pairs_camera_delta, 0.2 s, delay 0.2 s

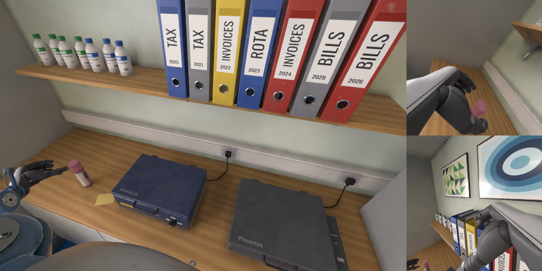R 164 -309 315, -72 39 57, -10 -87 48, 136, tips 21 -15 175, 30 148 177, 6 149 178, -18 150 173, -40 147 146. L -722 152 868, 38 -18 91, 92 18 -35, 93, tips 21 -10 177, 30 -124 178, 6 -124 178, -18 -124 173, -39 -127 155. Head 24 39. Camera 924, 0 -77 -63

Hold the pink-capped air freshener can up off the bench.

R: position x=+0 y=+0 z=+1 rotation rx=+0.0 ry=+0.0 rz=+0.0 | L: position x=-12 y=+76 z=+24 rotation rx=+5.7 ry=-7.7 rz=-4.0 grip=+1 thumb thumb_x=+0 thumb_y=+1 thumb_z=+0 index index_x=+0 index_y=+0 index_z=+0 middle middle_x=+0 middle_y=+0 middle_z=+0 ring ring_x=+0 ring_y=+0 ring_z=+0 little little_x=+0 little_y=-1 little_z=+0
